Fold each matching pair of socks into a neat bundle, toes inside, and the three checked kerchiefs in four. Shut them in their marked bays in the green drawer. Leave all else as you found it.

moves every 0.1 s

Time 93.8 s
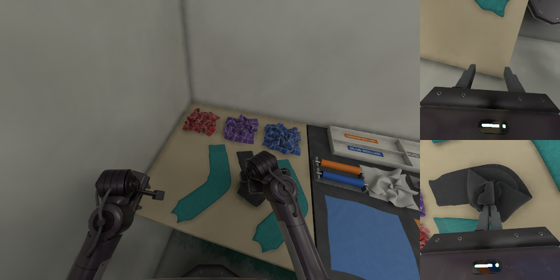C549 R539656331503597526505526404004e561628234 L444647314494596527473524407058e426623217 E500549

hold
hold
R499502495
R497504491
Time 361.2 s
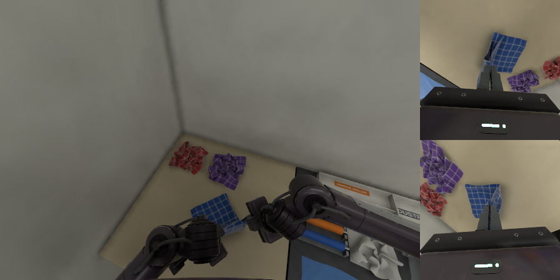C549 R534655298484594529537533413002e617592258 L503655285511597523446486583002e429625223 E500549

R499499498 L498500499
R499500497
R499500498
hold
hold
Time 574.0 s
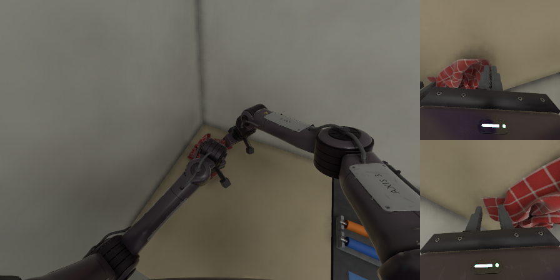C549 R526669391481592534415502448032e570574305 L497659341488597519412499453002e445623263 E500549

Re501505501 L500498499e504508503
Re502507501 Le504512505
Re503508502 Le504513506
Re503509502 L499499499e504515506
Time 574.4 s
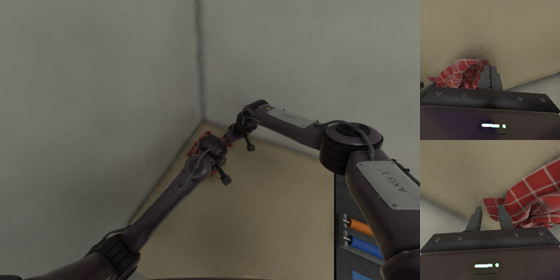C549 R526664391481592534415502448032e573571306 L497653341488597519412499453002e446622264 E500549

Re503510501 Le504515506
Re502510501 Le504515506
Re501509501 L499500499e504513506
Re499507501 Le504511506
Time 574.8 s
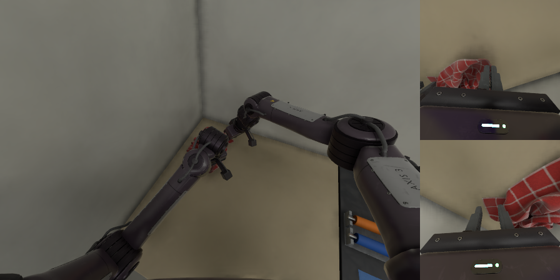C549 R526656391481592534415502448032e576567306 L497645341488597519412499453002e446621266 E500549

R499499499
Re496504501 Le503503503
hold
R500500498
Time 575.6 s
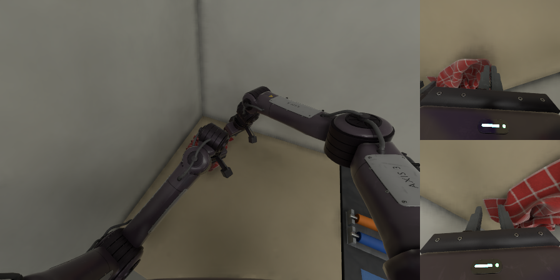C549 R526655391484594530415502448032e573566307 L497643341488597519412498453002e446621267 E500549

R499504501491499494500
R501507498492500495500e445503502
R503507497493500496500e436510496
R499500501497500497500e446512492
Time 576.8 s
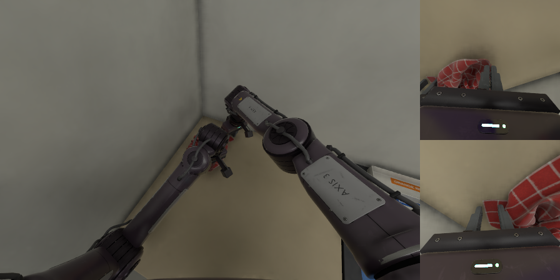C549 R526659393490598518415501447030e543570307 L497643341488597519412499453002e447621267 E500549

hold
R503502496501500499497
hold
R503503496500500499497
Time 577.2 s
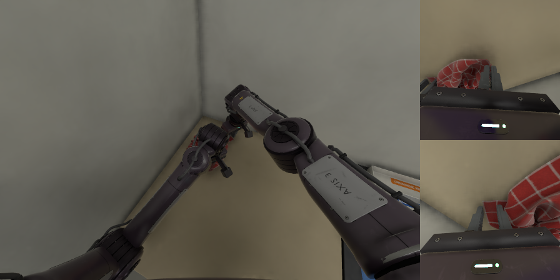C549 R526659393490598518416501446024e543570307 L497643341488597519412499453002e447621267 E500549

hold
R503503497500501500497
hold
R503502496501500499497
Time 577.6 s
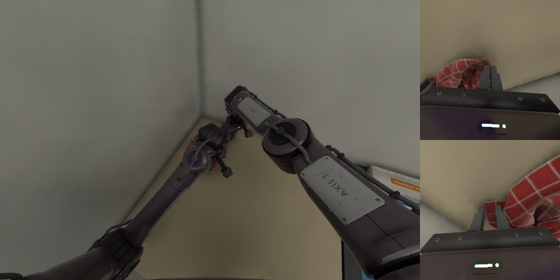C549 R526659393490598518415501447019e543570307 L497643341488597519412499453002e447621267 E500549

hold
R503503496500500499497
hold
R503502496500501500497
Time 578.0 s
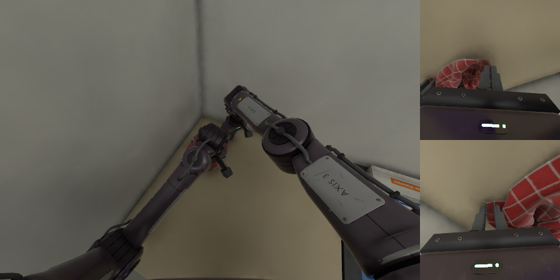C549 R525659393490598518416501446014e543570307 L497643341488597519412499453002e447621267 E500549

hold
R504502497501500499497
hold
R503502496500500500497
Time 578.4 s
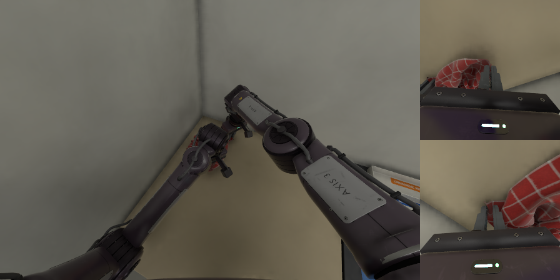C549 R526659393490598519416502446007e543570307 L497643341488597519412499453002e447621267 E500549

hold
R503502496500500499497
hold
hold
R503502496500501500500
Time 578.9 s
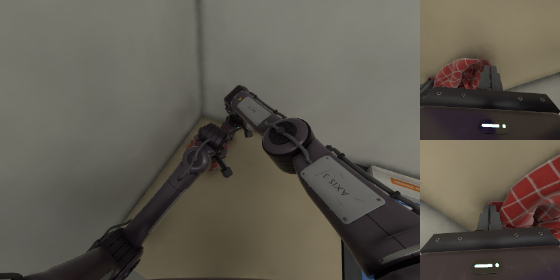C549 R526659393490598518416502446003e542570307 L497643341488597519412499453002e447621267 E500549

hold
hold
R503502496500500500497e507498502
R503501496
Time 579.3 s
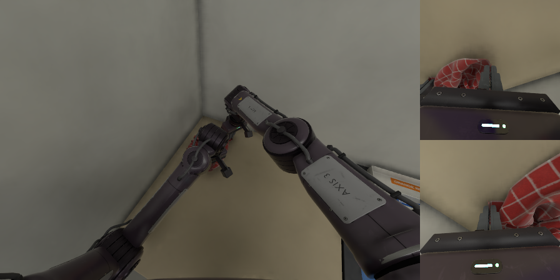C549 R526659393490598518416501446003e544569307 L497643341488597519412499453002e447621267 E500549

hold
R502501496500500499504
hold
hold
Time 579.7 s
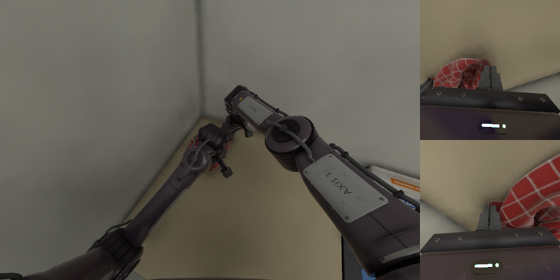C549 R526659393490598518416502446002e544569307 L497643341488597519412499453002e447621267 E500549

hold
R502501495
hold
hold
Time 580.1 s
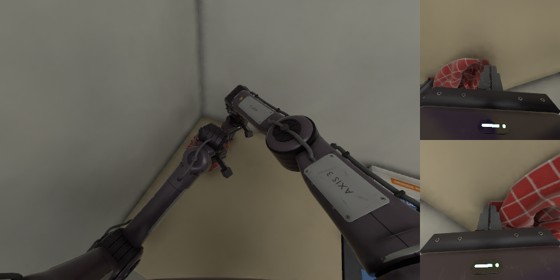C549 R526659393490598518416502446002e544569307 L497643341488597519412499453002e447621267 E500549

R505499492502502501500e530493505
R505493491504502503500e552485509
R507486490505502504500
R510479488506504504500
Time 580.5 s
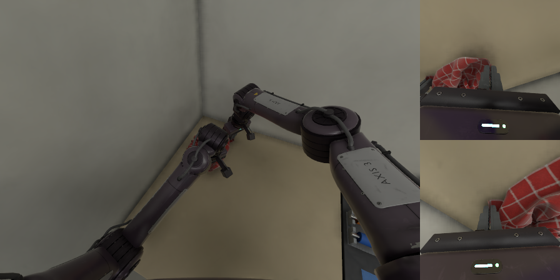C549 R527656390488596524414502449002e563563309 L497643341488597519412499453002e447621266 E500549

R511476486506506504500
R511476485507506505500
R510478485506506505500
R511478486506506504500
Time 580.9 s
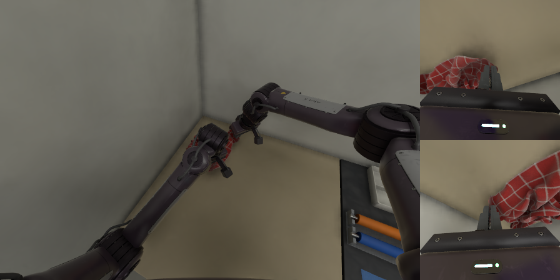C549 R532647385485593534410501457002e586559304 L497643341488597519412499453002e447621267 E500549

R508483489505504503500
R503492494
hold
hold
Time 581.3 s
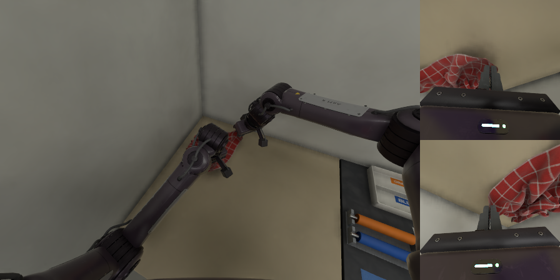C549 R535642382483591539408500460002e593558301 L497643341488597519412498453002e447621267 E500549

hold
hold
hold
hold
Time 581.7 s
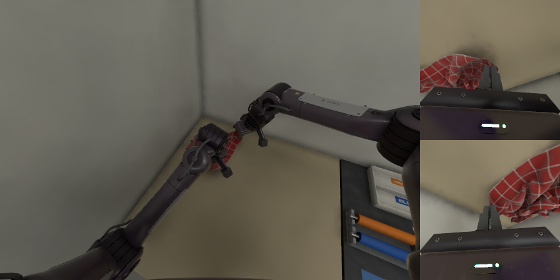C549 R535642382483591539408500460002e593558301 L497643341488597519412499453002e447621267 E500549

hold
hold
R499497499 L499498499
R499492499e497493502 L499493499e502493502
R500486499e497486502 L500486499e502485502
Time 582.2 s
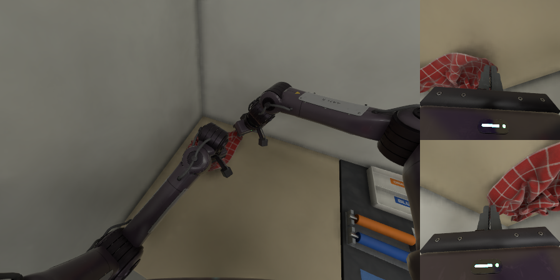C549 R535642382483591539408500460002e593558300 L497643341488597519412498452002e447622267 E500549

R499480499e497481501 L500480499e502480502
R499476498e498480501 L499476499e502479502
R499474498e498479501 L499475499e503478503
R499475499e498479501 L499476499e502478502
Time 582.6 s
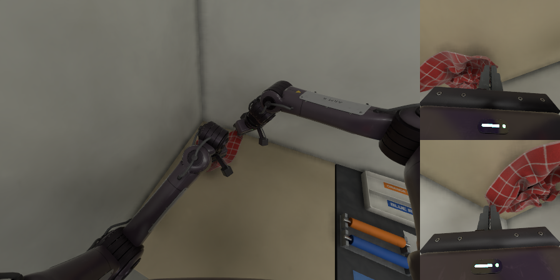C549 R535641382483591539408500460002e593558300 L497641341488597519412499453002e447622267 E500549

R499478499e497480502 L499478499e502478502
R499479499e497481502 L499479499e502479501
R500479499e497481501 L499479498e502479501
R500479499e497480501 L499479498e502479501
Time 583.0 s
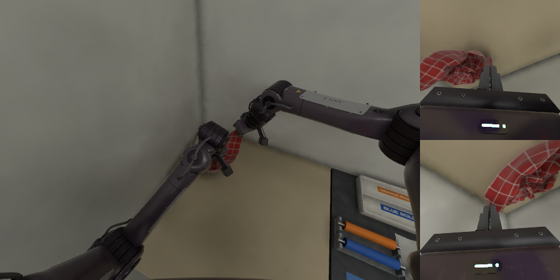C549 R535641382483591539408500460002e593558300 L497641341488597519412499453002e447622267 E500549

R499479499e497480501 L499480499e502479502
R499479498e497481502 L499480499e502479502
R499479498e497481501 L499479499e502479502
R499479499e497482501 L499479499e502479502
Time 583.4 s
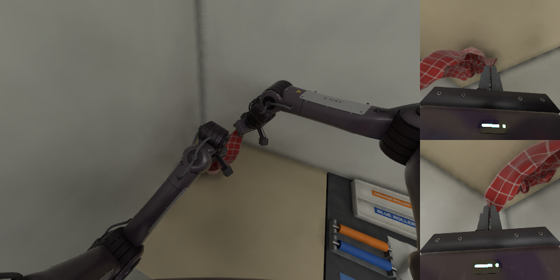C549 R535640382483591539408500460002e593557300 L497641341488597519412498453002e447622267 E500549

R499479499e497482502 L499480499e502479501
R499480499e497481502 L499480499e502479501
R499482499e497482502 L499483498e501479501
R499487498e496485502 L499488498e501482500
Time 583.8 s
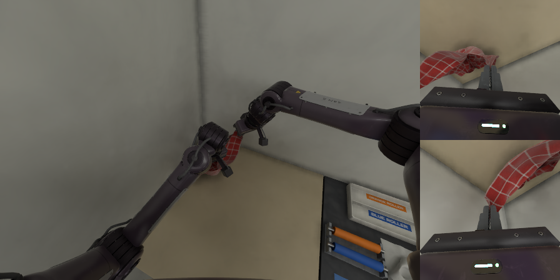C549 R535641382483591539408500460002e593558300 L497642341488597519412498453002e447622267 E500549

R499494498
hold
hold
hold
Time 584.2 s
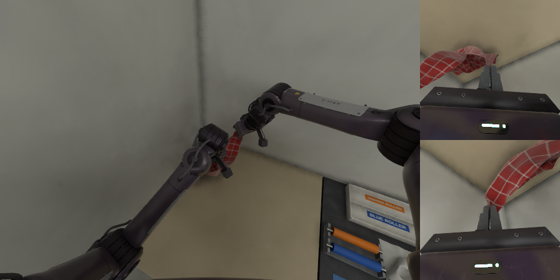C549 R535642382483591539408500460002e593557300 L497643341488597519412498453002e447621266 E500549

hold
L499498499
hold
hold
hold
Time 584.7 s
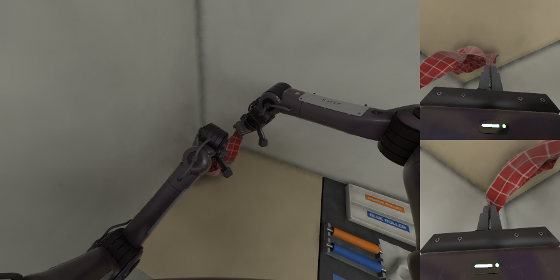C549 R535642382483591539408500460002e593557300 L497643341488597519412498453002e447621267 E500549

R510491492502505501500 L503491505503505501500
R520482485504510502500 L507483512507510501500
R525478482505512502500 L509479514509511501500
R525479482505512502500 L509480513509511501500
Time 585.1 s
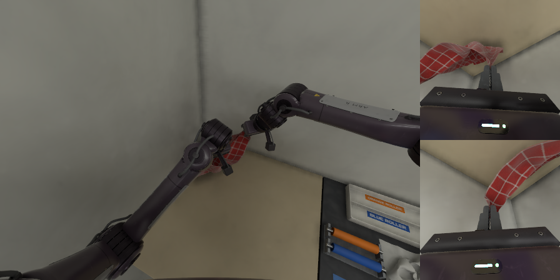C549 R543635376487588546403500474002e602556294 L500636346490595530406501465002e446620270 E500549

R524480482505512501500 L508480514509512501500
R523481483504511501500 L508480515509512501500
R523480483504511502500e520493480 L508481515509511501500
R524480483505512502500e519493479 L508480514509511501500
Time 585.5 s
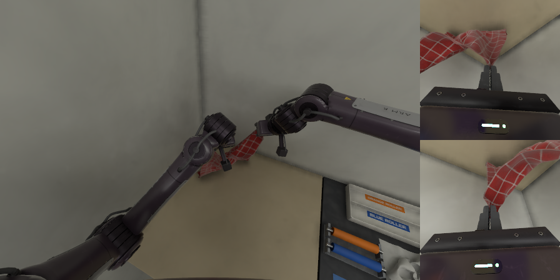C549 R554626369494584554400498491002e613553284 L504628353494590544402503482002e446617273 E500549

R524480482505512501500 L508479513509512501500
R523480482504511502500 L509479513509512501500
R520480479503510503500 L510481514508511502500
R518481475503509504500 L511481515507511504500
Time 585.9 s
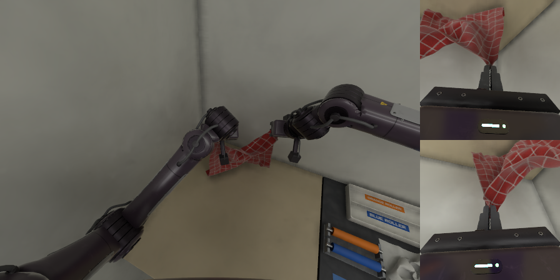C549 R564618361500580560400494507002e621552274 L509619360501583555400501500002e446615277 E500549

R517482474503508504500 L511480515507511505500
R517482474502508504500 L512480514507511504500
R517482473502508505500 L512481514507511504500
R517482473502508505500 L511480514507511504500
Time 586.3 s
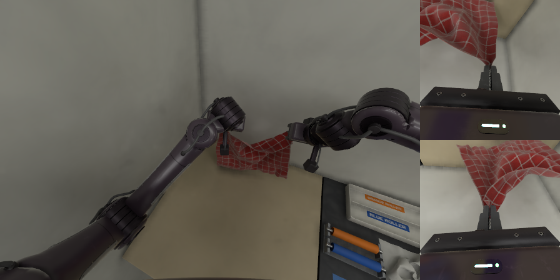C549 R572611349501578563403487519002e627551260 L515611367505577563402493516002e448611282 E500549

R516482473502507504500 L511480513507511504500
R516481474502507504500 L511480513507511504500
R517481474502508505500 L512480514507511505500
R516483475502508505500 L511482513506510504500
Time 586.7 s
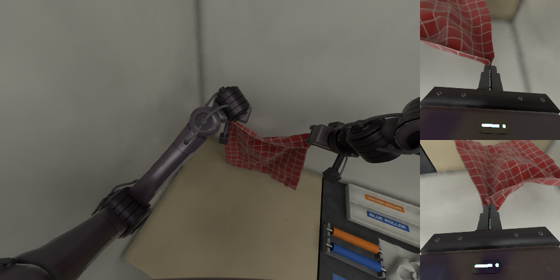C549 R580603338503576565407479530002e631551244 L520603373511571569406483531002e450607287 E500549

R509490484 L507488507504506502500
hold
R498499500
R498499500 L497500500500500500500
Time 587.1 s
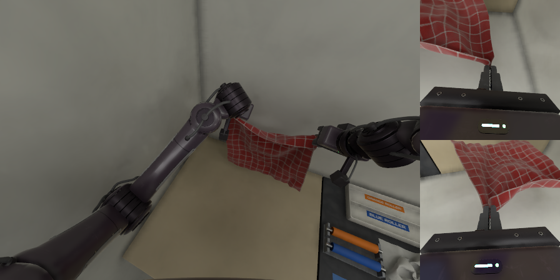C549 R581601336504576565408478531002e631552239 L521601375512570571408482534002e451606289 E500549

hold
L499499498
hold
R498498498
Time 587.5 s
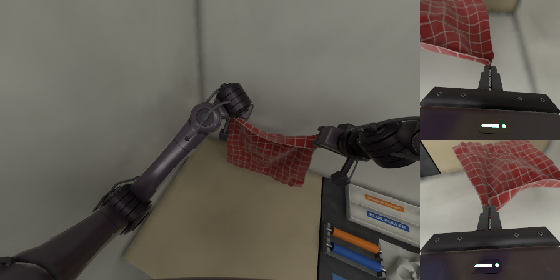C549 R581601336504576565408478531002e631552239 L521601375512570571408482534002e451606289 E500549

hold
L498499499
hold
L499499498
